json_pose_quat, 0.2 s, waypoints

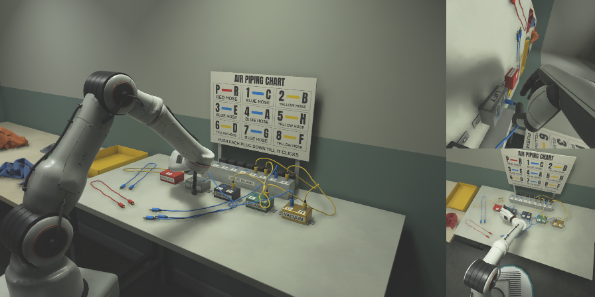R 781 -109 86, 87 -10 -49, 13 99 4, 10, tips 24 44 154, 25 89 157, 9 62 103, -14 59 89, -31 56 81. Base. Camera -461 -540 596, 93 22 -30, 24 -97 1
{"arm": {"position": [0.781, -0.109, 0.086], "rotation": [0.507, 0.067, 0.859, -0.018], "gripper": 0.010, "thumb": [0.024, 0.044, 0.154], "index": [0.025, 0.089, 0.157], "middle": [0.009, 0.062, 0.103], "ring": [-0.014, 0.059, 0.089], "little": [-0.031, 0.056, 0.081]}, "base": [0.000, 0.000, 0.000]}

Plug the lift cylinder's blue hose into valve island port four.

{"arm": {"position": [0.776, -0.109, 0.096], "rotation": [0.505, 0.066, 0.860, -0.018], "thumb": [0.024, 0.044, 0.155], "index": [0.025, 0.089, 0.156], "middle": [0.009, 0.062, 0.104], "ring": [-0.014, 0.058, 0.093], "little": [-0.030, 0.055, 0.085]}, "base": [-0.001, -0.001, 0.000]}
